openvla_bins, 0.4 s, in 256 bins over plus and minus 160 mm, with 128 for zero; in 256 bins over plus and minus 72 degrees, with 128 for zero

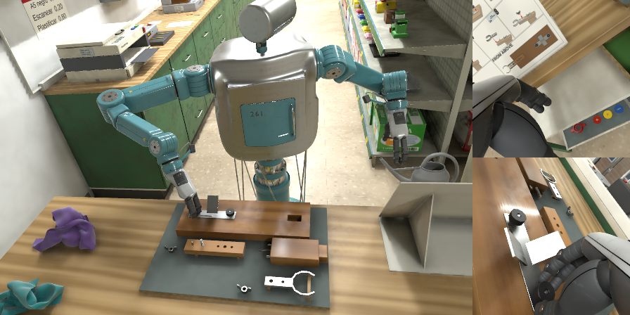R -136 162 1104, 13 80 58, 44 48 -76, 21, tips 10 28 125, 25 64 126, 6 65 126. L 523 -27 1184, 12 73 68, -6 -68 73, 96, tips 15 12 123, 21 -106 124, 4 -106 125. Base. Camera 812, -13 -81 -58

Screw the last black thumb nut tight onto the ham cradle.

126 116 119 126 114 118 93 131 122 128 128 136 128 128 132 128 128 128 128 128 128 128 255 128 128 128 128 128 128 128 128 128 128 128 128
